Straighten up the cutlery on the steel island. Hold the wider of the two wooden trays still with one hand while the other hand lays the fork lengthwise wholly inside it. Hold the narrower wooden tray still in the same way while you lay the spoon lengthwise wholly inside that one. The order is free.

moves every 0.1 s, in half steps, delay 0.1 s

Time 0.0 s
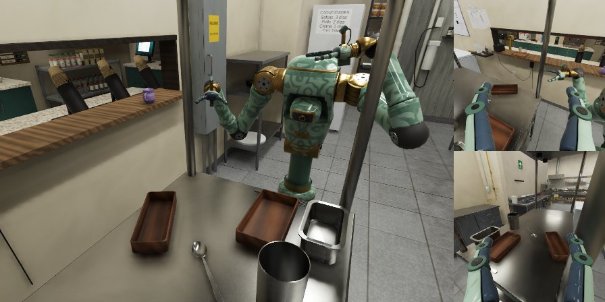C526 R486563474504507400400497496083t500451596i500549597e513613536 L559522446401517502503501600083t500550596i500451597e623566418

R501498502 L501498502
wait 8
R504502499t500501500i500499500 L502502501t500499500i500501500
R514512485501494502500t500508499i500489497 L499510496503498497500t500490500i500512500
R523522467503486505500t500512496i500488496 L495522488508494494500t500488500
R529536444505482505500t500511494i500489493 L489536480511492490500t500489500i500511500
R532546426508484508500t500510492i500488490 L482546475513490489500t500492499i500510499
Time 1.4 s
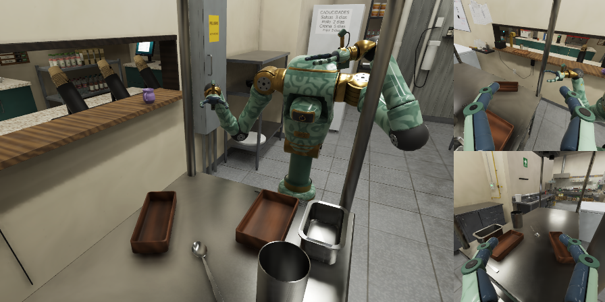C526 R490568467512509401401494488064t500462594i500537594e515614534 L558526443402521500499496600065t500538597i500462597e624570418

R527546414514492510500t500513491i500489491 L478556472518488488500t500493500i500511500
R516544409518500511500t500511493i500490494 L478564472520486487500i500511500
R502540407522508512500t500508496i500490497e478496443 L477570475520486487500t500495500i500512500
R489534406524516510500t500509498i500490499e477494432 L476572479520488489500t500494500i500511500
R481530406524522510500t500512498i500496498e476488426 L475572483519488491500t500493500i500505500
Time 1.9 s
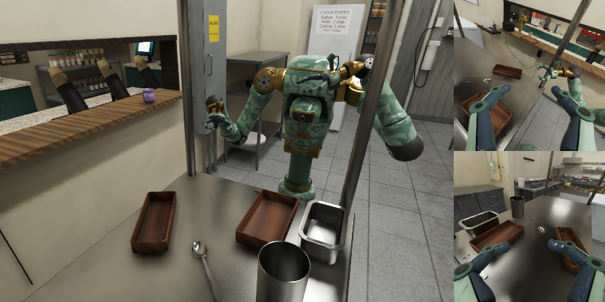C526 R493579445510525404402488486037t500475585i500523585e512614525 L552542436405532494487481597044t500531597i500476597e626578421

R474528410526524511500t500517494i500488494e477484424 L476574488519488492500t500492500i500504500
R468526411528524511500t500503499i500495498e476476417 L477576494519490497500t500495500
R462524409530520510500t500506497i500484492e475466415 L477576500519492499500t500495500i500502500
R455524410531514508500t500510495i500479486e473456414 L478576505516492500500t500498500i500503500
R449524412531510508500t500497502i500500502e473448414 L477576508516492500500t500491498i500513496
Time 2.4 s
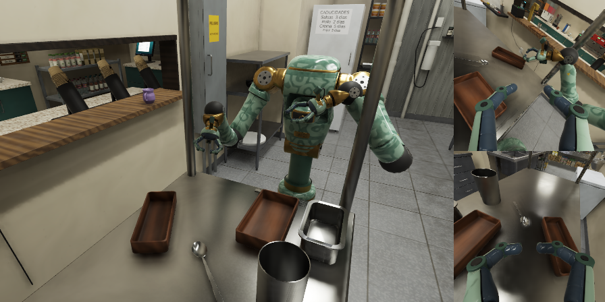C526 R483588417488551415402479501003t500491580i500505577e504606500 L545565434408537491477464590029t500521597i500481597e627594432

R441524416533506507500t500492504i500511507 L478576513518492503500t500499500i500501500
R437522417534502505500e460414423 L479574515515492504500t500499500i500498500
R435520423532500502500e459398429 L483566516513494505500
R439518434531498502500e473392429 L486556515511496505500
R453514452525498500500e490402437 L491540512509496504500
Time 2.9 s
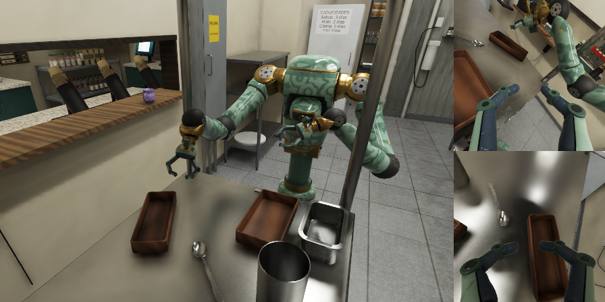C526 R468594397484572432403476497021t500483584i500515584e497589483 L540582436407536491473452583025t500519596i500483596e629605443

R469508469516500500500 L494526507
R485504488 L498514506
hold
L501498502
L501498502502500501500
hold
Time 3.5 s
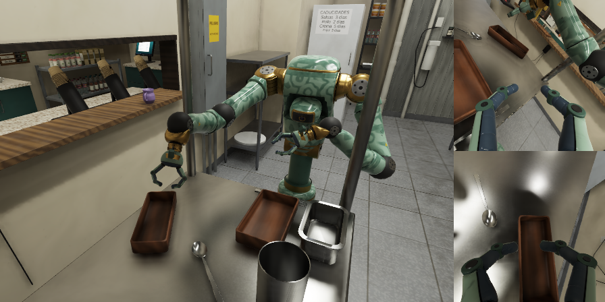C526 R462596391484578440403476494022t500483584i500516584e496574473 L538587438407534491473449582026t500519596i500482596e630608448

L501498502500500500500
hold
R503496505
R504496507
hold
hold
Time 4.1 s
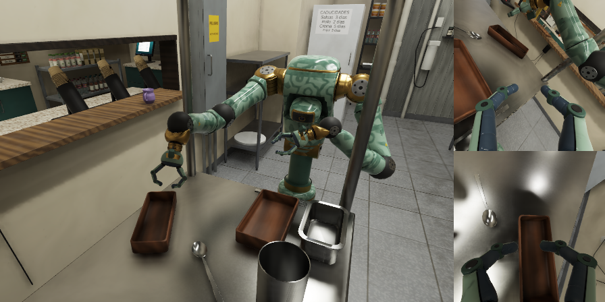C526 R462596392484578440403476494022t500483584i500516584e496574474 L538587438407534491473448581026t500519596i500482596e630609448

hold
R503500503 L502502501
R503510503e491500502 L502512501e499510496
R503526503e481510508 L501526502e500524492
R501542504e481520508 L499542502e503536490
R501552502e486528505 L499552502e507540496
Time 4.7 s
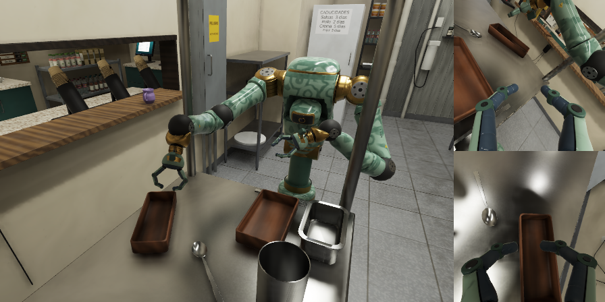C526 R462599392484578440403476494022t500483584i500516584e494576475 L538590438407534491473448581026t500519596i500482596e630611448

R503548503500500500500e489530503 L501550502e505540497
R503540505e491530502 L503542503e502538494
R503538505e494530500 L501538502e500538494
R503538503e494530498 L502538501e500538494
R501538502e494530498 L502538501e500538494
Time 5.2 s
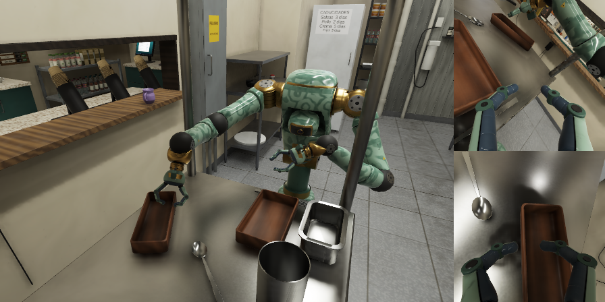C526 R462613392484579440403476494022t500483584i500516584e489586478 L538604438407534491473448581026t500519596i500482596e632624447

R501534502e492528498 L501534502e498538491
R503522503e492524500 L501524502e493536486
Re494508498 Le495520488
L501500502
hold
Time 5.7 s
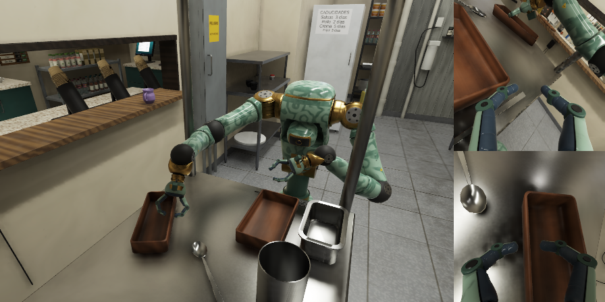C526 R462619392484579440403476494022t500483584i500516584e487591478 L538611437407535491473448581026t500519596i500482596e631631445

hold
hold
R501506502506500502500
R501510502512502501500
R504514501516504500500
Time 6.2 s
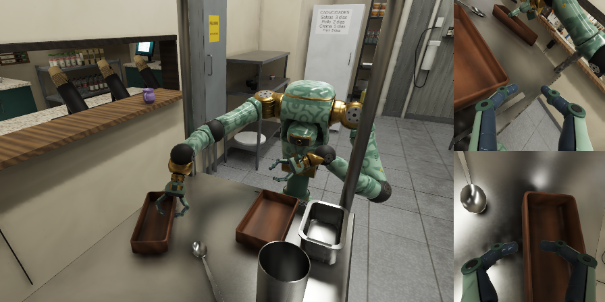C526 R462619392484579441403476494022t500483584i500516584e487590478 L538611438407534491473448581026t500519596i500482596e631630445

R503518503518504501500
R503520503514504502500
R503524503510502503500
R501524502
R501520504
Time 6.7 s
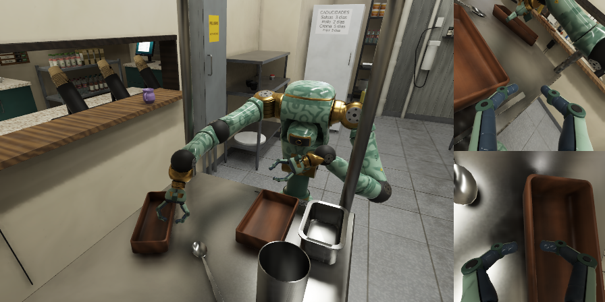C526 R462625392482586453403476493022t500483584i500516584e492589472 L538611437407534491473448581026t500519596i500482596e631630445

R503512505
hold
hold
hold
Rt500506500i500495500
hold
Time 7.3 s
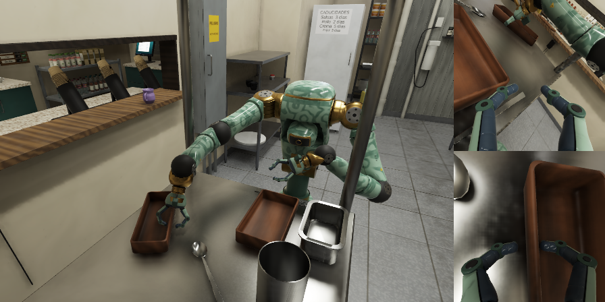C526 R462628392481586453403475493022t500483584i500516584e493590471 L538611437407534491473448581026t500519596i500482596e631630445

hold
Rt500503500i500495500
Ri500495500
Rt500502500
Rt500503500i500497500
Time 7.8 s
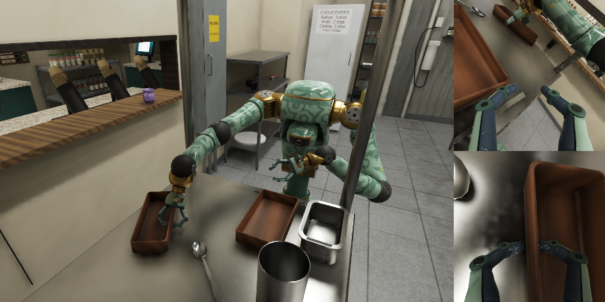C526 R462628392481586453403475493008t500490584i500509585e493590471 L538611437407534491473448581026t500519596i500482596e631630445

Rt500504500i500501500
Rt500504500
Rt500504500
Rt500499500i500499500
Rt500503497i500492496
Rt500506494i500486491
Rt500509492i500483487
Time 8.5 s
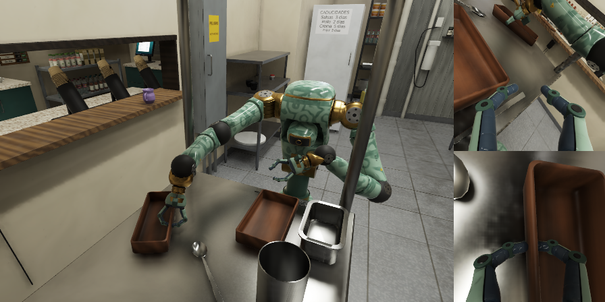C526 R462628392481586453403475493002t500494584i500507584e493590471 L538611437407534491473448581026t500519596i500482596e631630445

Ri500485488
Rt500510492i500484488
hold
hold
R504496499498506499500
